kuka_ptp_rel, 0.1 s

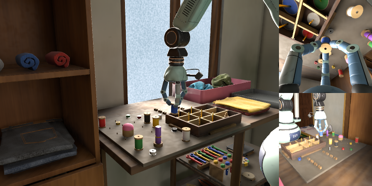R joints 7 18 121 2 32 -78, 396 -46 124, 2 0 -100, 36 93 1, 23, tips 0 -19 146, 17 10 146, -17 10 146. Torso joints 278. Base. Camera 1 731 366, 57 -79 -23, -81 -59 -2

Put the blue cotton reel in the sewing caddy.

PTP_REL {A1 3.61, A2 -1.51, A3 1.41, A4 0.94, A5 0.22, A6 -4.35}
GRIP(8.3)
